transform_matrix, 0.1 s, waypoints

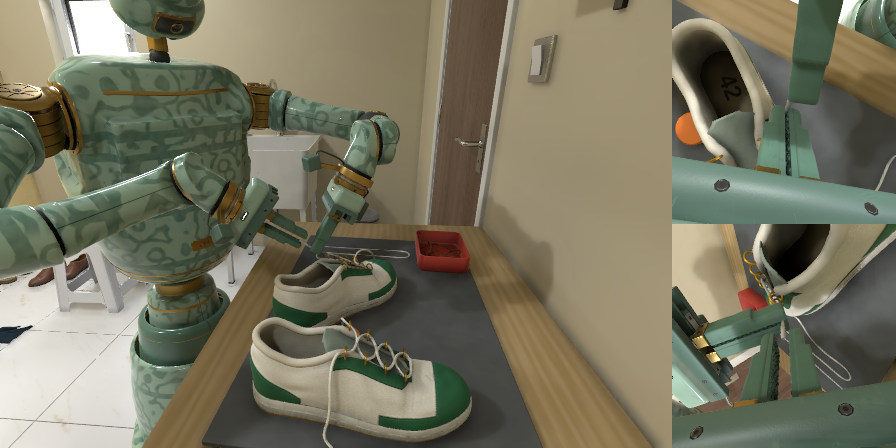R 436 31 141, 48 67 -56, -40 -40 -82, 11. L 465 51 125, -27 -40 -87, -74 67 -8, 1. Base. Camera 871 -385 406, -59 72 -37, 77 64 0
right matrix: 0.777 -0.401 0.485 0.436 -0.625 -0.404 0.668 0.031 -0.072 -0.822 -0.564 0.141; gripper: 0.011
left matrix: -0.615 -0.739 -0.274 0.465 -0.624 0.669 -0.404 0.051 0.482 -0.078 -0.873 0.125; gripper: 0.001
base: 0.000 0.000 0.000

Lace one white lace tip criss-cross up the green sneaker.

right matrix: 0.777 -0.401 0.485 0.426 -0.625 -0.404 0.668 0.018 -0.072 -0.822 -0.564 0.151
left matrix: -0.616 -0.739 -0.272 0.465 -0.624 0.669 -0.404 0.051 0.480 -0.079 -0.874 0.125; gripper: 0.000
base: 0.000 0.001 -0.001
